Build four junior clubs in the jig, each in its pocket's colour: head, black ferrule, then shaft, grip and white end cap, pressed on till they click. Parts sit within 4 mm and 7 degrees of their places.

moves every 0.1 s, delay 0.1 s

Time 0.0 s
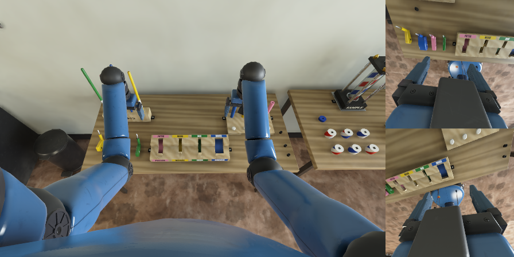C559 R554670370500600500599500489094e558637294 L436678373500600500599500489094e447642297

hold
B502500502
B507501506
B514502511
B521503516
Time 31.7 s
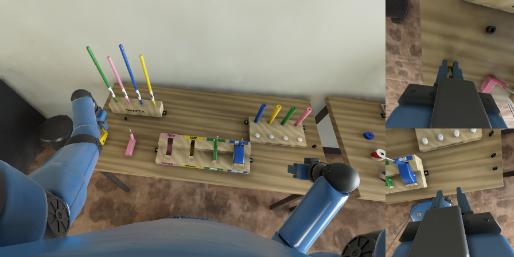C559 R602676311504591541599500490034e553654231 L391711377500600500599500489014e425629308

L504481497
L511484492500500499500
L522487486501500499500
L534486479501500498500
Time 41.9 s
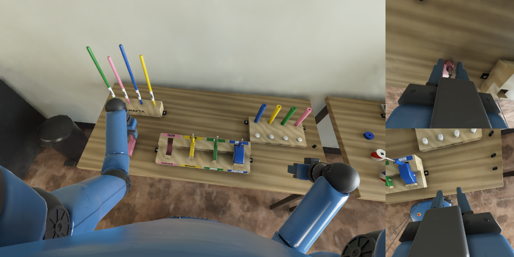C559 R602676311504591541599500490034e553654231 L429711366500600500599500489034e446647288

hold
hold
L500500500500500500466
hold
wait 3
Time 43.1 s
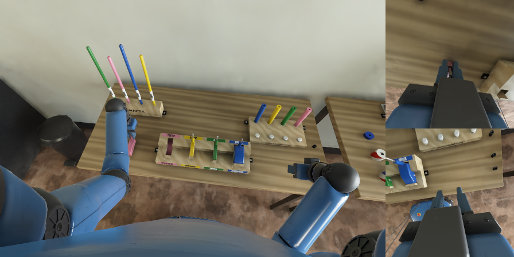C559 R602676311504591541599500490034e553654231 L429711366500600500599500489014e445647288

L505480498
L513480495500500499500
L527478492502500499500
L541474490504499498500
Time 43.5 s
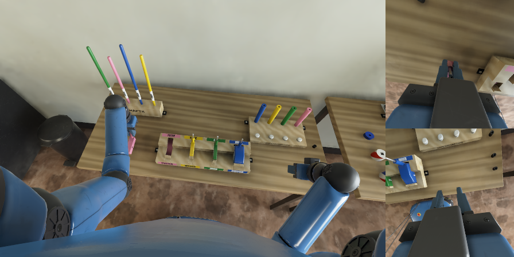C559 R602676311504591541599500490034e554654231 L431704365500600501599500489014e447648286

L552472491507499496500
L558473494510499494500
L561479496512499493500
L562488496513500492500
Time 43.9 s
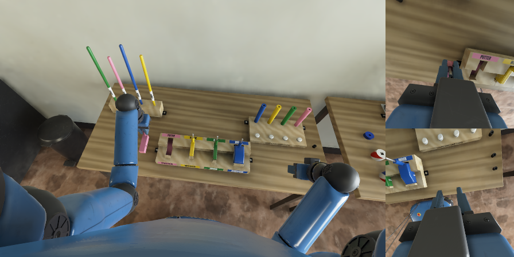C559 R602676311504591541599500490034e553654231 L452692362505599511599496490014e452651277

L554497496512500492500
L538503496509500494500
L521505497505500496500
L508504499
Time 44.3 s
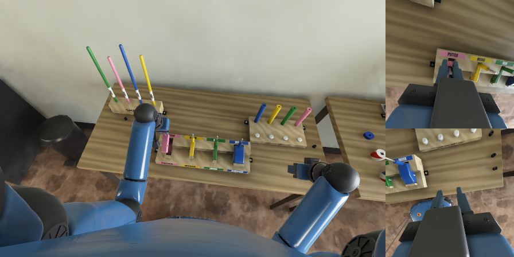C559 R602676311504591541599500490034e553654231 L475690360514595528599488489014e455654267

hold
hold
L500500500
hold
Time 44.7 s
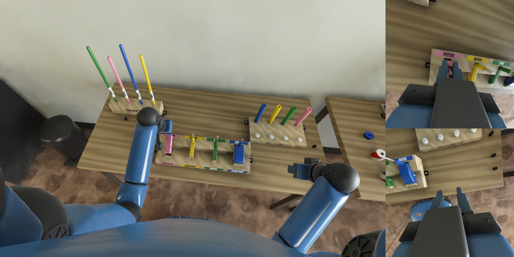C559 R602676311504591541599500490034e553654231 L477691359516594530598487489014e456654265

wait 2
L500501500
L500503499
L499504499
L499503500
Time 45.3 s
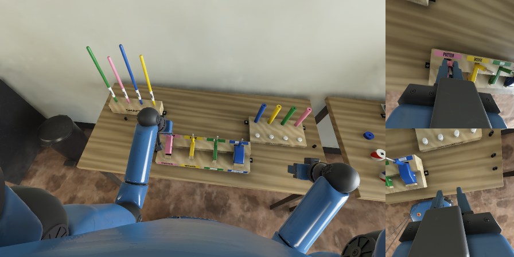C559 R602676311504591541599500490034e553654231 L477692359516594530598487489014e456654265

L500503500
L499502500
L498501500
L498501500
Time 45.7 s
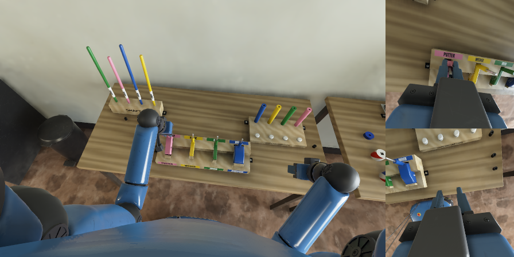C559 R602676311504591541599500490034e553654231 L477693359516594530598487489014e455654265

hold
L499501500500500501500
L500502500500500502500
L501503500500500503500
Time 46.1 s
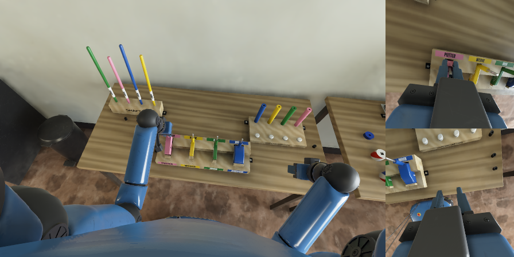C559 R602676311504591541599500490034e553654231 L476694360516594530598487489014e455654265

L501502500500500504500
L501501499500500504500
L501501499501500504500
L500501499501500503500
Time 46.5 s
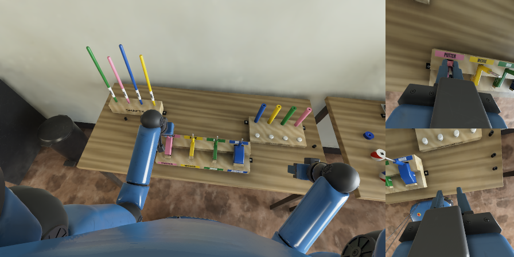C559 R602676311504591541599500490034e553654231 L477695359511595530599492489014e456654265

L500501500500500503500
L500502500
L500502500500501502500
L501501500500502502500
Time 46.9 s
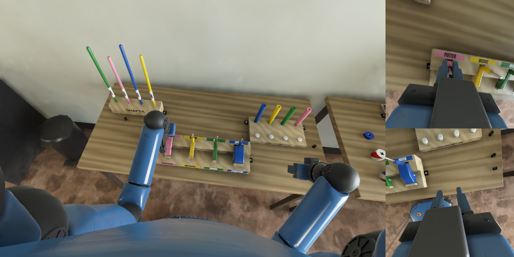C559 R602676311504591541599500490034e553654231 L477696359508595530599496489014e456654265

L501501500500502502500
L500502500
L500503500501500501500
L500504500500499502500
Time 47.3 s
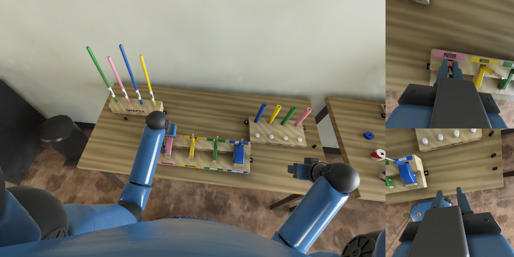C559 R602676311504591541599500490034e553654231 L478697359506595530599498487014e456654265

L500505500500499502500
L500506500
L500506499500499501500
L501504499
